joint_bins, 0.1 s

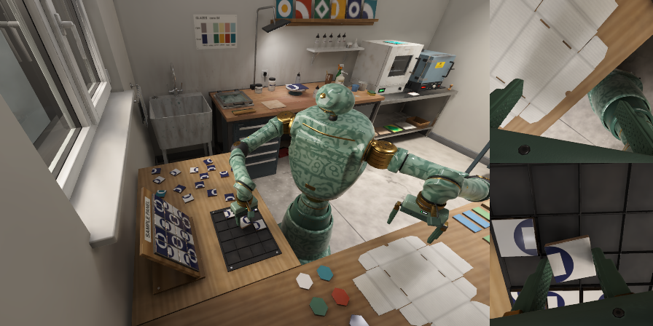R joints 82 21 -73 74 111 -117 19, 572 -124 50, 0 0 -100, 95 -33 0, 49. L joints 95 89 -62 121 159 -143 91, 346 425 229, 0 0 -100, 0 -100 0, 110. Torso joints 292. Base. Camera 1080 282 847, -63 -51 -59, -64 77 2

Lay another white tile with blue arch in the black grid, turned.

128 123 125 125 127 130 142 90 128 128 128 128 128 128 128 255 128 128 128 128
